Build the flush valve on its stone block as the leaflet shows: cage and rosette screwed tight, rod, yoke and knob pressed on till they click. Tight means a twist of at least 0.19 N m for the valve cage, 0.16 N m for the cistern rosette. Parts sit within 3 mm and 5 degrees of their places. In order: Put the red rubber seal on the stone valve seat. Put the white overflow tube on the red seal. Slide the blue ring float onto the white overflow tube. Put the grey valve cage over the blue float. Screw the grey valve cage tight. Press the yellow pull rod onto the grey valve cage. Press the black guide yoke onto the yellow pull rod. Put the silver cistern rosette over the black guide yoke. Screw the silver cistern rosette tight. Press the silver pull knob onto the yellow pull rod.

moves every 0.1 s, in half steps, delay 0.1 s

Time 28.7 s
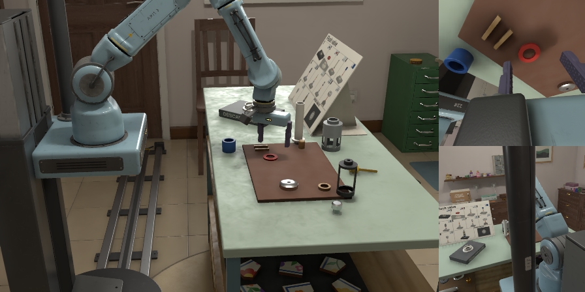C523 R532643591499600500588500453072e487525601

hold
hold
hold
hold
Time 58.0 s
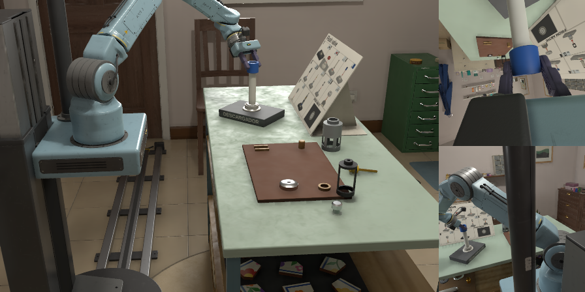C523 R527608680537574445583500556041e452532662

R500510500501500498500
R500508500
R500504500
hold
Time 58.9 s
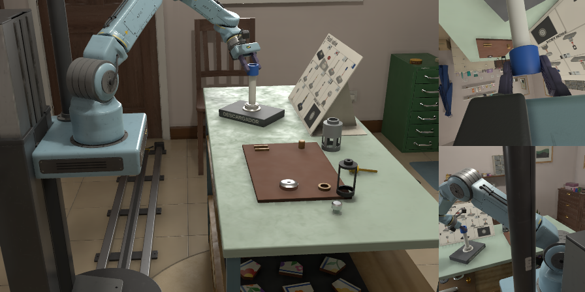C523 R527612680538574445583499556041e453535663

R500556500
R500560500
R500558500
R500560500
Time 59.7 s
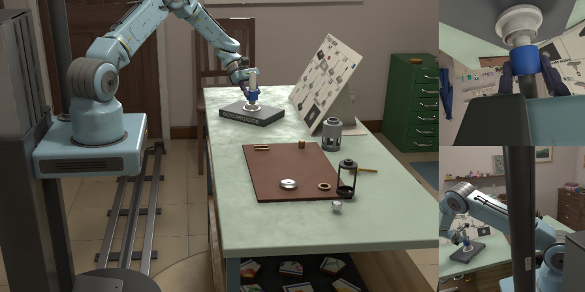C523 R527635680538574445583500556041e458547669

R500512500
hold
hold
hold
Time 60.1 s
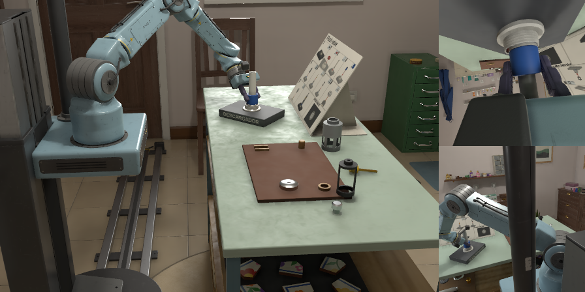C523 R527637680538574445583499556041e458548669

R500502500500500500515
hold
hold
hold
hold
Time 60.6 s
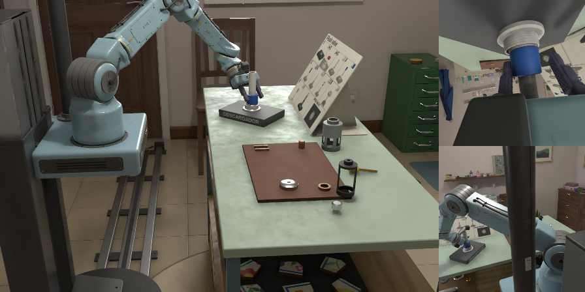C523 R527637680538574445583499556056e458548669

hold
R494492506500500500516
R485486516
R473480532
R471476539
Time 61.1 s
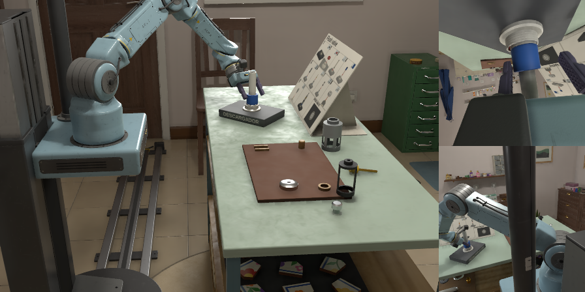C523 R524634683538574445583499556072e455547670

R477474535
R485472522
R493456510
R500436500
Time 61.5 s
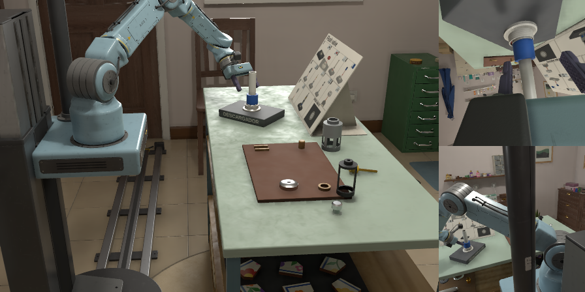C523 R521625688538574445583499556072e452544670

R507416490502502501500
R514402481506502502500
R522400469508504502500
R531410455511506504500
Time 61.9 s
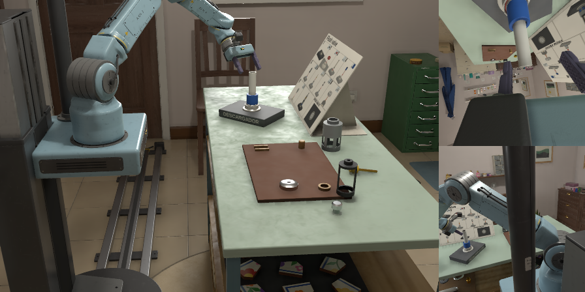C523 R523607685536577447584498555072e451532662

R544432438515506505500
R552452426517506507500e527458441
R558478420519508508500
R561498418521510507500
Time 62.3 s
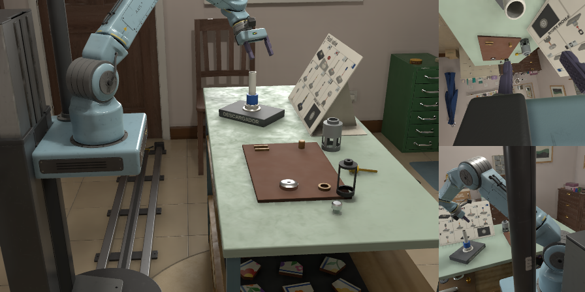C523 R534597670530584455587496550072e457523649

R560516416521510507500
R559524418520510508500
R557532419520510508500
R559536418520508508500
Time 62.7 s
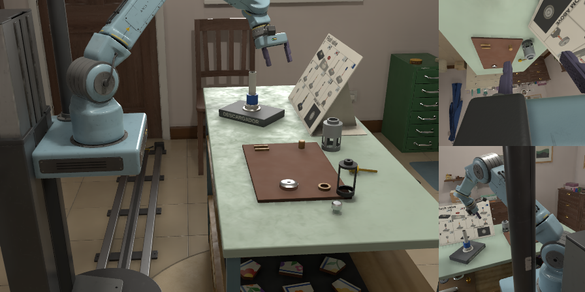C523 R547601651522592467591494542072e468522637

R557538419520508508500
R558538420520510508500
R558536422519510508500
R556536421519510508500
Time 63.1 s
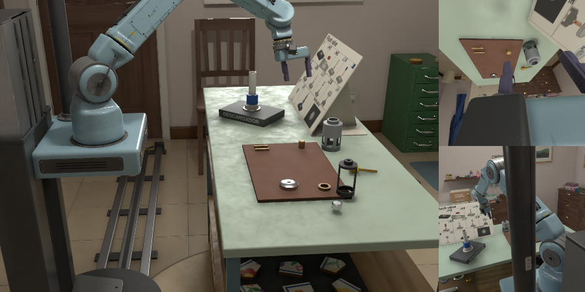C523 R559610634514597479593494535072e481526624

R557538417520510510500
R557538419520510510500
R555538423518510510500
R551536430516510509500
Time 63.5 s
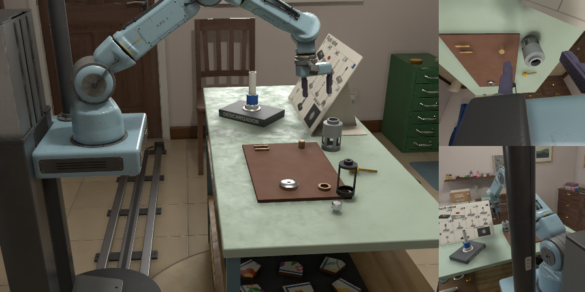C523 R572618617505600492596497527072e494536609

R541532442513508506500
R531526453509506505500
R518518474505504504500
R511516485504502501500
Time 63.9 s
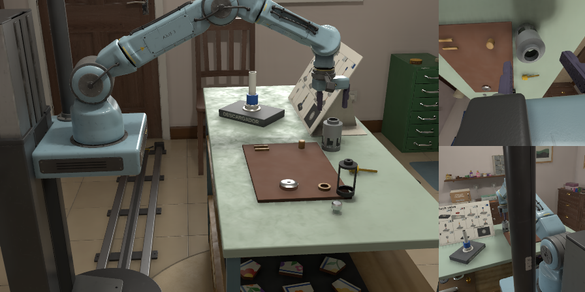C523 R579624607500600499597500523072e501546601

hold
hold
hold
hold
R500500500
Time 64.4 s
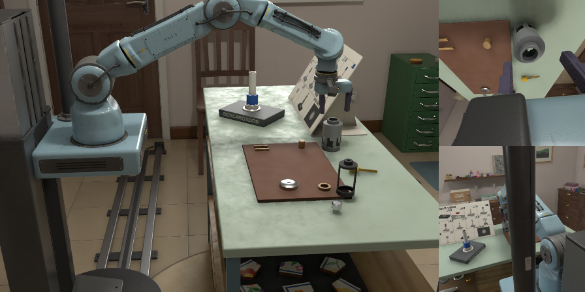C523 R579625606501600500597499522072e502547600

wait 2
R499518496
R500534492499500502500
R500546494e511524504
R501546498e508522507
